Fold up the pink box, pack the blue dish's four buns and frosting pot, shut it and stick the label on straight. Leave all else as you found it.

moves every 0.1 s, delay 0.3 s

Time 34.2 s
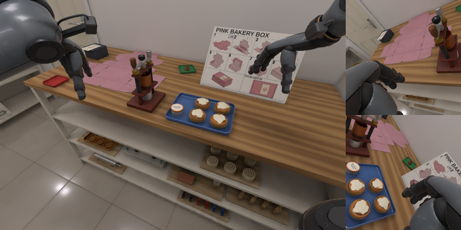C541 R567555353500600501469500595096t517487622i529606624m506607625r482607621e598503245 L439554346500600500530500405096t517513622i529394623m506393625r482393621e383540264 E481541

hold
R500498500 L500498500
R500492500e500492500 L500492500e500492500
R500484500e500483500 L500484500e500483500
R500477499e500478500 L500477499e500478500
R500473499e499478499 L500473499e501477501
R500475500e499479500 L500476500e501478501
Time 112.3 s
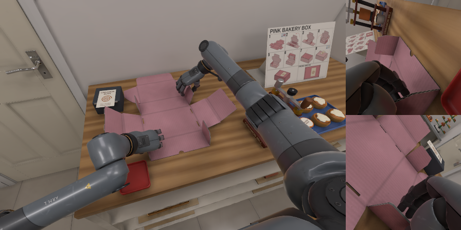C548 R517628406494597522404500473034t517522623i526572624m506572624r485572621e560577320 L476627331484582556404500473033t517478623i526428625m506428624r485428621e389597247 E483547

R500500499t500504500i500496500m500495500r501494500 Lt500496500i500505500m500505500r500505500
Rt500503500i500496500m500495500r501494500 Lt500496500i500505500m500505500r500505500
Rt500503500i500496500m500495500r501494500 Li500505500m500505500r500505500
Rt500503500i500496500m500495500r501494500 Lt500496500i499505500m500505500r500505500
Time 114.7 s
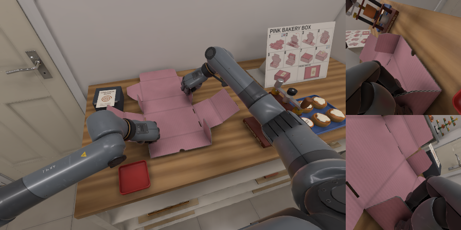C548 R519626403490592538404501473000t516539623i524552624m506552625r487551622e573586311 L476625335491594534403500474000t516463623i524450624m506448624r487447621e389590257 E483547

R502499487513499505500m500488494r501492496 L498498514481499494500
R502500487513499505500 L497500514481499494500t505471487i499514494m500506497
R502502487512500504500 L497501513481499494500
R502502487512500504500 L497503513482499494500
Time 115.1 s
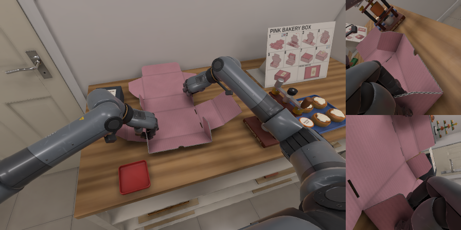C548 R521624399486583554404501474000t516539623i524553624m506553626r487551622e584591302 L475624339498600508403500474000t516463623i524451624m506448624r487446621e392585266 E483547

R501504487512500505500 L498505513482499494500
R501504488512499504500 L498506511483499495500
R500505492507499503500 L499505507489499497500
hold
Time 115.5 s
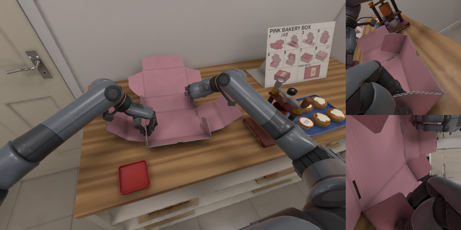C548 R522624395482571568404501474000t516539623i524553624m506552626r487551622e590596291 L474624343505598480403500474000t516463623i524451624m506448624r487446621e399582274 E483547

hold
Rt506526489i499487494m500488493r501491495
hold
R500506498499500500500 L500504501499500500500
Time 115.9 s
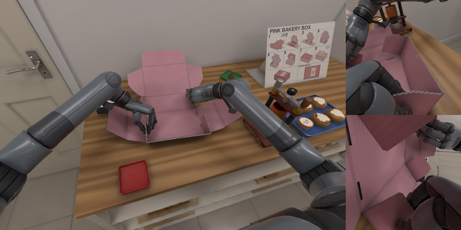C548 R522623392479561577404501473000t516539623i524552624m506552626r487552622e592599285 L474624346510593464403500474000t516463623i524451624m506448624r487446621e405581280 E483547

R503507497499503500500 L501505501499502500500
R506508497498506500500 L501506500500505500500t506471487
R508509498498508501500 L502508500500507500500
R509510498498508501500 L502510501500507500500
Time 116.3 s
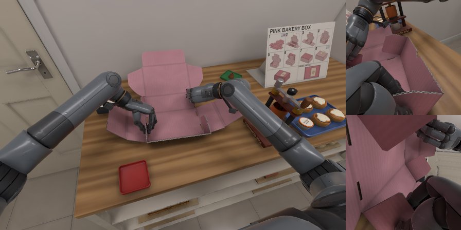C548 R523623393480561577404501474000t516539623i524552624m506552626r487551621e592599285 L474624346510593464403500474000t516463623i524451624m506448624r487446621e406581280 E483547

R506510493498505500500 L501511503500504501500
R503511488498503500500t506527488i499489495r500494497 L499513506501501501500
R501512485497503500500 L498514507501500501500
R501513485496503500500 L498515508502499501500t504471487i499516492m500508496
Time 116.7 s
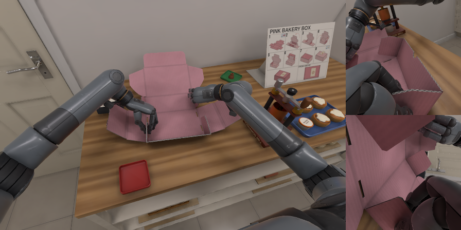C547 R526623392487561578401500483000t516538623i524552624m506552625r487550621e593601282 L475625347507593464401501484000t516463623i524450625m506448624r487446621e409580283 E483547

R501515486496503500500t505529487i499488494m500491495r500497499 L498516508
R500516487 L499516508502499501500
R500519486496502500500 L499515506
R501520487495502500500 L499513505502500501500
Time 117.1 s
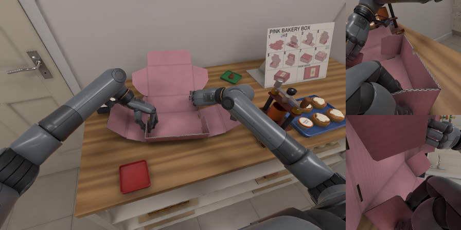C547 R527623388491561579401501488000t516538623i524552623m506552625r487551621e595602277 L474626349506594466401501485000t517463623i524451624m506447625r487444623e411580285 E483547

R501522487495502500500 L500512504503500501500
R502524488495502500500 L500511503503499501500
R502523492
R502522497
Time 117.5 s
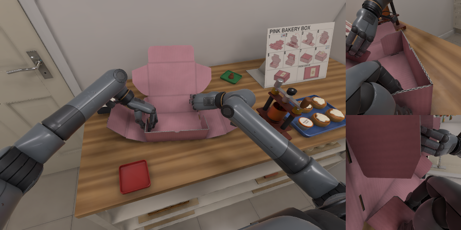C547 R527624383493561579400500491000t510539622i524552624m506552625r487553622e595603273 L474628352505594467401501485000t516462623i524451624m506447625r487444623e413579286 E483547

hold
hold
R503518499499502499500 L500510503500502501500
R505516497503503500500 L500510503499505500500
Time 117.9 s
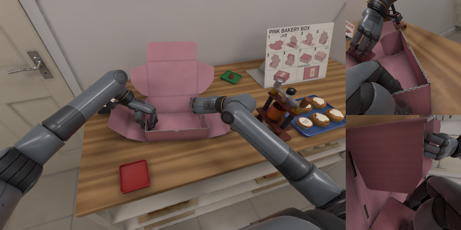C547 R527625380494560579400500493000t508539622i524553624m506552625r487553622e596605270 L474628352505595469401501485000t516462623i524451624m506447625r487444623e413580286 E483547

R505516496502503500500 L501510503498505500500
R505516495500503500500 L501509502499503501500
R505516495499503500500 L500509502499502501500
R505516495499503499500 L499509502499502500500
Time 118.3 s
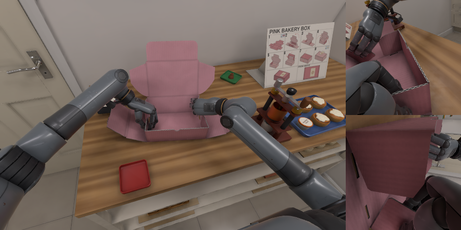C547 R528625378496556583400500495000t508539622i524553624m506552625r487553622e595606265 L474629352505595468401501488000t516462623i524450624m506447625r487444622e415579286 E483547

hold
R502514500
hold
Rt510527488
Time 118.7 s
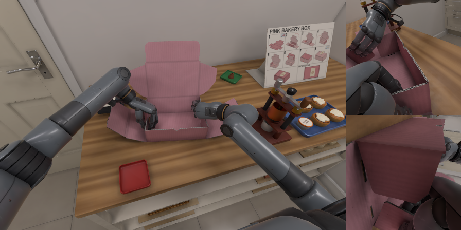C547 R529626376499552585400500499000t509539622i524553624m506552625r487553622e594608260 L474629352503594466400501492000t516462623i524450624m506447625r487445622e418578288 E483547

hold
R502514499497502500500 L500508502500501501500
R502516495498502500500 L500508502499501501500
R502517493498502500500 L500508502498500500500r500505498
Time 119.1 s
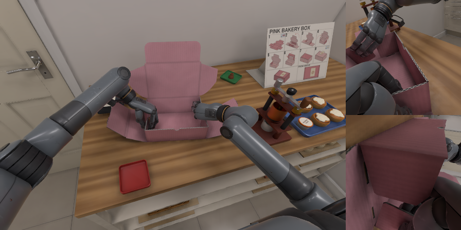C547 R529627375500552586400500499000t509539622i524552624m506552625r487552621e594609259 L474629352503594465400501493000t516462623i524450624m506447625r487445622e418578288 E483547

R502516495498501500500 L501507501497499500500
R500515502500495500500 L502507497497494500500
R498514508501490500500 L505507492497489500500
R498514511500488499500e523474525 L507507489498487500500
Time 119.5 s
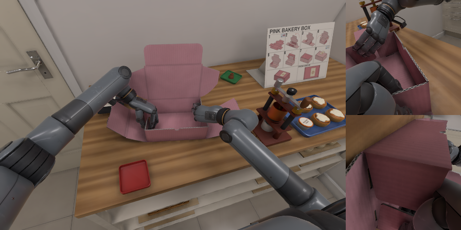C547 R529628373501550586400500501000t509539622i524552624m506552625r487552621e592610255 L474629352503593463400500494000t516462623i524450624m506447625r487445622e419577289 E483547

R499514514499488499500e520473528 L507506489499488500500
R500514511499492500500e512481519 L505506494499492500500
L502506498
hold
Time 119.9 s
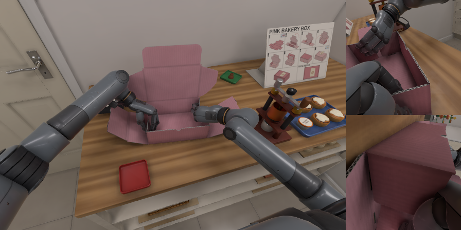C547 R528628375491549587401500489000t509539622i524553624m506552625r487552621e600603261 L476629350508592461402500481000t515463623i524451624m506447625r487444622e414581286 E483547

hold
L501506500
R502514502499501499500
R504514501498503499500
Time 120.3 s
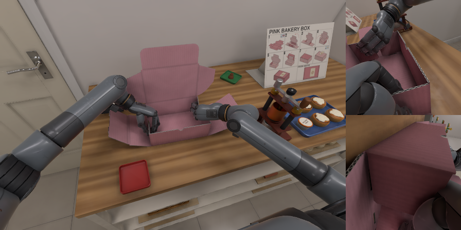C547 R527628377485549586402500482000t509539622i524553624m506552625r487552621e603598266 L477629348511591461403500474000t516462623i524450624m506447625r487444622e411583283 E483547

R505514499497504499500
R506513497497504500500 Lt506471487
R505512498497503500500
hold
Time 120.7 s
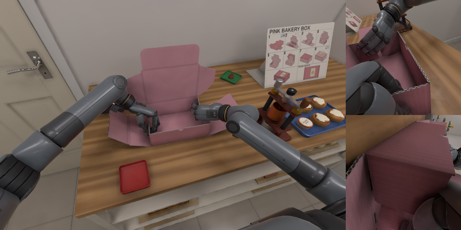C547 R528628376487550586401500485000t509539622i524553624m506552625r487552621e602599265 L477629348511591461403501474000t516462623i524450624m506447625r487445622e411583283 E483547

hold
R504512499 L501506500
R504512499499501500500 Lt504478491i499512494m500506497r500504499
R503511499500501500500 Lt501492498i500504498m500502499r500501500
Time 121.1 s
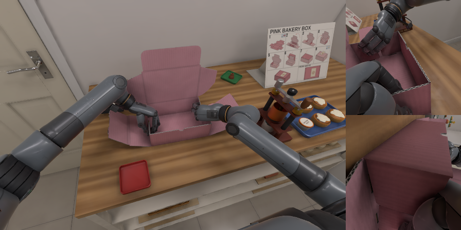C547 R529628375490551585401500488000t509539622i524553624m506552625r487552621e602600263 L477629347511591461403501474000t516463623i524450624m506447625r487445622e411583282 E483547

R503511499501501500500 Lt500501500i500499500m500499500r500499500
L501501500t500501500i500499500m500499500r500499500
R502511499 L500493501501500501500t500501500i500498500m500498500r500498500
L497475506504500500500t500501500i500498500m500497500r500497500
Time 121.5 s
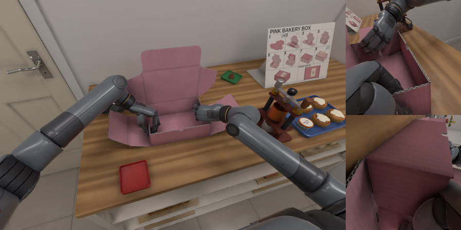C547 R529628375490550586401500488000t510539622i524552624m506552625r487552621e602601262 L477629347511591461403501474000t516463623i524450624m506447625r487444622e411583282 E483547

R502511499500500501500 L495459510508500500500t501505500i501493500m500493500r499493499e487484501
L493455508513500499500t501509500i501487501m500490500r499493499e479484495
L489460503517500498500t501507500i501489500r499493499
L478467498517499497500t500502500r500496500
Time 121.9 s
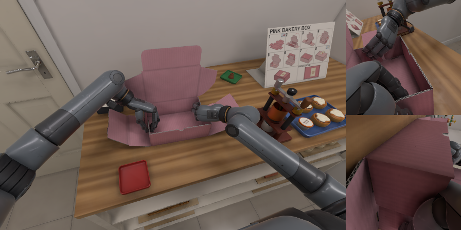C548 R529628375491550586401500489000t510539622i524552624m506552625r487552621e601601261 L476625348511592463403501474003t516465624i524447624m506445625r487442622e409581282 E483547

L466474497517498495500
L455482495515497492500t500499500i500499500
L449488494513497491500
L446495492511497490500r500501500
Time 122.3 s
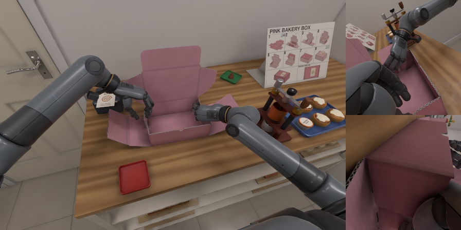C547 R529628375490550586401500489000t510539622i524552624m506552625r487552621e601601262 L469606350515598488404512475021t517472624i525435624m506435625r486434621e398577277 E483547

L447500489508497488500
L447506487506497486500
L450512486505498486500
L464527489503499490500e498513476
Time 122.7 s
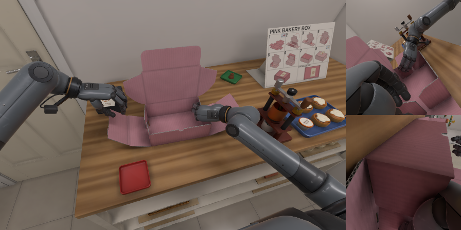C547 R529628375490550586401500489000t510539622i524552624m506552625r487552621e601601262 L447601348530595508408531474020t517472624i525435624m506435625r486434621e386581261 E483547

L480541494501499493500e503514486
L495551499
R503511499 L503551501500500499500
L504532502
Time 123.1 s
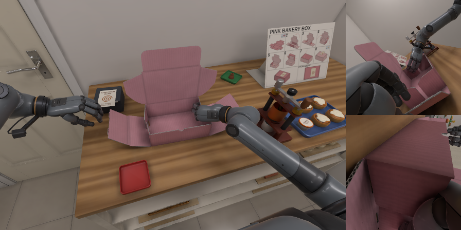C547 R529629375490550586401500489000t510539622i524552624m506552625r487552621e602601262 L430606344545588515416547474021t517472624i525435624m506435625r486435621e382587246 E483547

L502511501
L501501501
hold
hold
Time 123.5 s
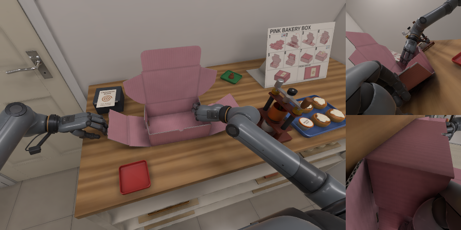C548 R529628375490550586401500489000t510539622i524552624m506552625r487552621e601601261 L429625343548586515418551474021t517472624i525435624m506435625r486435621e386593244 E483547

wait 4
L514502505500503499500t500506500i501494500m500494500r499494500
L526504508500505498500t500510500i501489500m500489500r499490500
L532501509501504496500m500491500r499491500
L532496508502502493500m500493500
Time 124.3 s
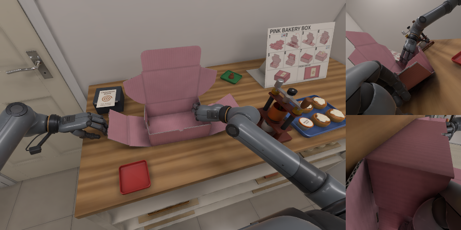C548 R529628375490550586401500489000t510539622i524552624m506552625r487552621e601601261 L429625343548586515418550474021t517472624i525435624m506435625r486435621e386593245 E483547

L530490508503500491500
L528488507503500491500t500501500
L528487507502500492500e508505505
L529487507502500492500e508505506
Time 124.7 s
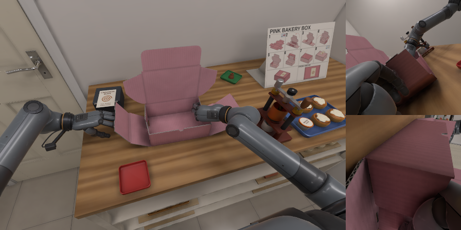C548 R529628375490550586401500489000t510539622i524552624m506552625r487552622e601601261 L441625346554583514420556480040t517481624i526424624m506424625r485425621e390596250 E483547

L530488508502500492500m500500499e510506506
L531490508502500494500
L531493508501500498500
L532496508499500503500m500501501
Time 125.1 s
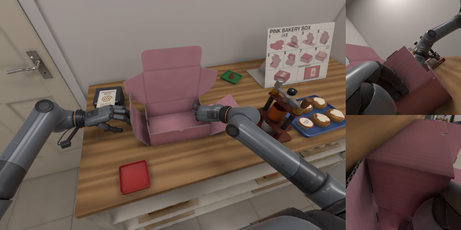C547 R529628375490550586401500489000t510539622i524552624m506552625r487552621e601601261 L452620348563576516427565481042t517482624i526424624m506423625r485425621e394599252 E483547

L531499508497500509500
L529501507496500514500i500498501
L523505505495500517500
L517508504495501519500
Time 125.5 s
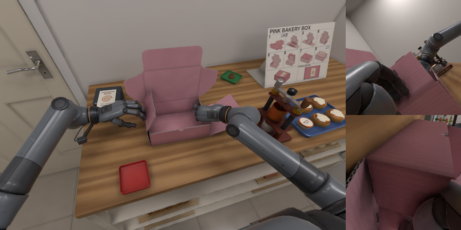C547 R529628375490550586401500489000t510539622i524552624m506552625r487552621e602601261 L467615351567572517430569482041t516482624i526426624m506423624r485425621e399601256 E483547

L511510503495501519500m500498501
L507510503495500519500i500501500m500498501
L505509502495500519500
L505507502495500517500
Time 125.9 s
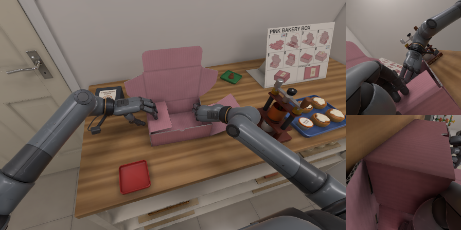C547 R529628375490550586401500489000t510539622i524553624m506552625r487552621e601601262 L476616353549587512416550480041t516482624i526424625m506425624r485424621e398594264 E483547

L503505502497500511500
hold
hold
Li500500499m500501499
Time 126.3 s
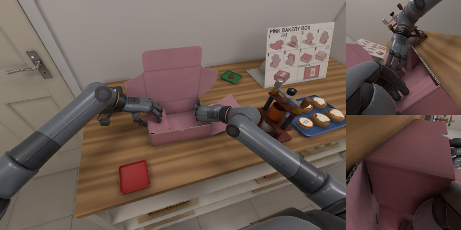C547 R529628375490550586401500489000t510539622i524553624m506552625r487552621e601601261 L478619353526596507406527478042t516482624i526424625m506423625r485424621e399587271 E483547

hold
Lm500502499
hold
L500503501500500501500t500497500i500501500m500499500r500504500
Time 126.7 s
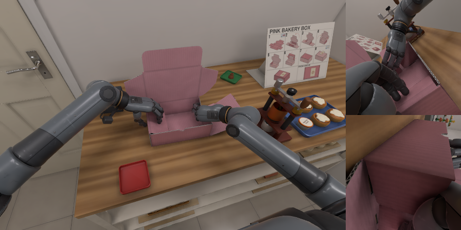C547 R529628375490550586401500489000t510539622i524553624m506552625r487552621e601601261 L478620353520598506405521477042t516482624i526424625m506423625r485424621e399586272 E483547

L500509502504501506500t500492500i499507501m500499501r501509500
L500515503509501511500t500489500i499511501r501506500e497496501
L500517504512501513500t501496499i500501500m500501500r500501499
L499516504514501512500t501497499r500497499
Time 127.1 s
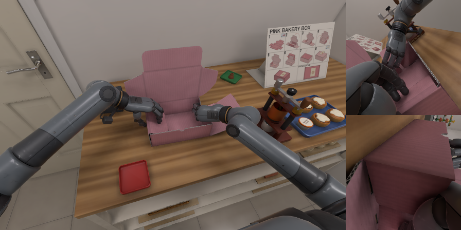C547 R529628375490550586401500489000t510539622i524553624m506552625r487552621e601601261 L478620353520598506405521478041t516482624i526424624m506424624r485425621e399586272 E483547

L499513504516501508500t501492498i500503498m500507499r500502500
L499511503518501505500t500492499i499507499r500501500
L499509502519501504500i499508499m500506500
L499508503518501503500t500493499m500503500r500502500
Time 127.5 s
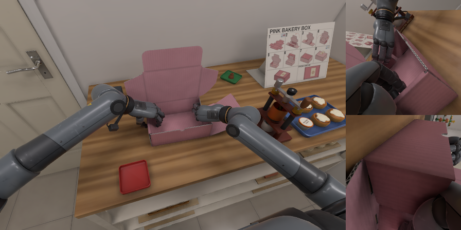C547 R529628375490550586401500489000t510539622i524553624m506552625r487552621e601601261 L477626355504597522402508482033t517475623i526428625m506423624r485430621e397586271 E483547

L499510504516500503500t500492498i500505499m500502500r500501500
L500511503513499504500t500491498i500505499m500502500r500501500
L500513502507498505500t500491498i500507499m500502500r500502500
L500516503501497506500t501490498
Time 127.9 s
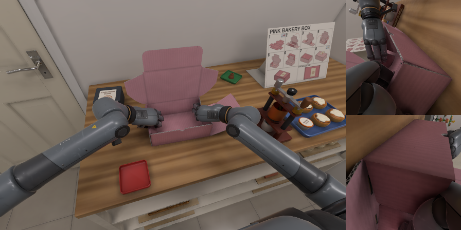C547 R529628375490550586401500489000t510539622i524553624m506552625r487552621e601601262 L476629356500590544401507485023t517471623i525432624m506430624r485431621e395590264 E483547

L499515504498497505500t502489497i499509498m500502499
Lt503487497i499510498r500502500
Lt503485496
Lt503484495r500502499
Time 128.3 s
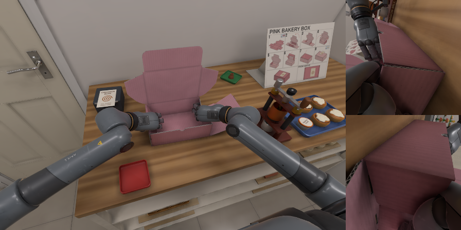C547 R529629375490550586401500489000t510539622i524553624m506552625r487552621e601601262 L476631357493581558401504483022t515471623i526431624m506432624r486434621e396595261 E483547

L498511503t503483495m500502500r500502499
L499513503498498504500t503482494i499511497m500503499
L500514503497496506500t504481494i499512497
L499514503497496505500
